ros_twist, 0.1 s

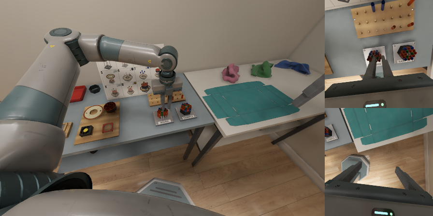R 447 -434 265, 0 0 -100, 0 -100 0, 128. L 515 67 77, 0 0 -100, 41 -91 0, 20. Base. Head 11 49. Camera 131 13 512, 65 12 -75, 19 -98 0

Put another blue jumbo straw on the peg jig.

right_twist: {linear: {x: 0.000, y: 0.000, z: 0.000}, angular: {x: 0.00, y: 0.00, z: 0.00}}
right_gripper: {position: 0.128}
left_twist: {linear: {x: 0.197, y: 0.072, z: 0.019}, angular: {x: 0.00, y: 0.00, z: 0.00}}
left_gripper: {position: 0.020}
cmd_vel: {linear: {x: 0.000, y: 0.000}, angular: {z: 0.00}}
head: {pan: 0.00, tilt: 0.00}
